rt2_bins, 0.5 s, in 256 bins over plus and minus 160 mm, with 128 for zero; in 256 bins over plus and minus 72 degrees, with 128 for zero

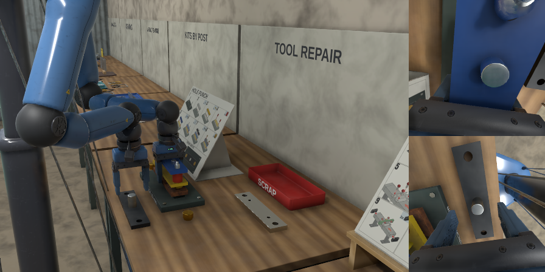R 168 -128 73, 0 0 -100, -100 1 0, 74. L 312 -35 48, 0 1 -100, -100 0 0, 58. Base. Camera -29 -1217 569, 35 89 -29, 93 -37 0

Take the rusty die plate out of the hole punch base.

0 128 128 128 128 128 128 55 128 128 188 128 128 128 124 128 128 128
